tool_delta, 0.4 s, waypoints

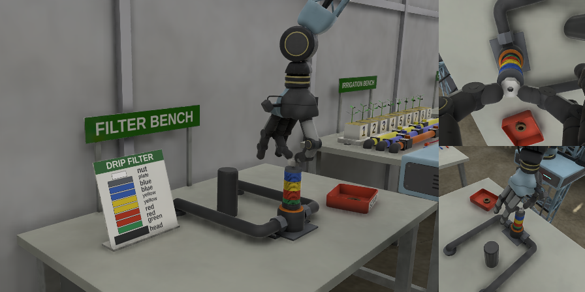R 187 263 1071, 0 100 0, -51 0 86, 18, tips 0 -23 159, 30 95 176, 0 18 161, -30 95 176. Camera 448, 0 21 98, 100 -1 0

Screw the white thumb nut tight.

R500500501500501585486t500512494i500500500m500482490r500500500
